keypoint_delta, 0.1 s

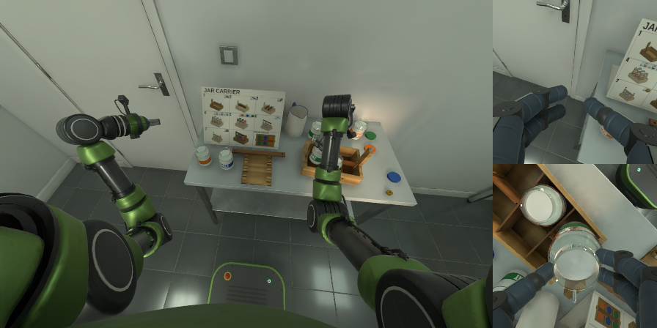R 337 584 508, 0 100 1, -78 1 -63, 41, tips 0 -29 144, 12 30 146, -12 29 146. L -361 458 495, -12 64 76, 99 0 16, 18, tips 0 18 145, 12 -17 147, -12 -17 147. Base. Head 6 55. Camera 788, 0 83 57, 100 0 0

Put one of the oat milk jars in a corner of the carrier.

R499504499490501492513501511t500532487i500471490m500473491 L500500500500500500500500500t500500500m500500500 B500500500
